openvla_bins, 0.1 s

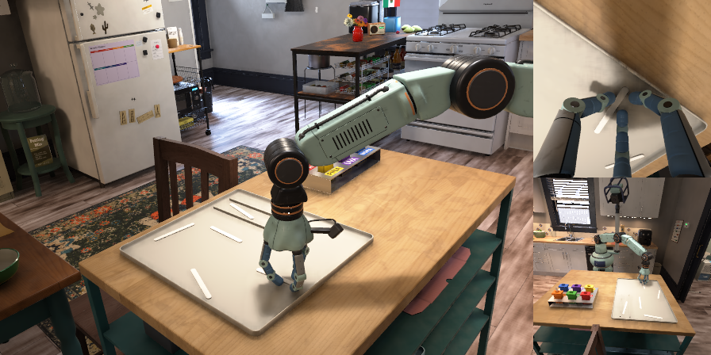R 46 203 913, 5 91 41, -61 35 -71, 24, tips 0 -20 147, 17 10 146, -17 10 146. Base. Camera 574, -6 -91 -40

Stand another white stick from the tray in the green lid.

128 128 128 128 128 128 43 128 128 128 128 128 128 128 128 128 128 128 128
